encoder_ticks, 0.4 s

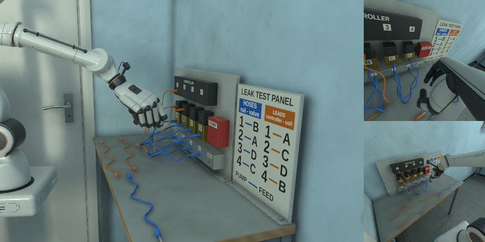R joints 1 -16 124 -21 36 40, 573 9 165, 20 29 -94, 82 -57 0, 10, tips 24 44 155, 25 89 157, 9 62 105, -14 57 94, -31 56 85. Torso joints 403. Base. Camera 544 -1131 436, 12 97 -21, 99 -12 2
2057,1865,3463,1806,2462,2501,10,24,44,155,25,89,157,9,62,105,-14,57,94,-31,56,85,403,0,0,2048

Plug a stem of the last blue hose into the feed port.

2182,1860,3476,2132,2480,1981,10,25,44,155,25,89,157,9,62,105,-14,57,94,-30,56,85,403,0,0,2048
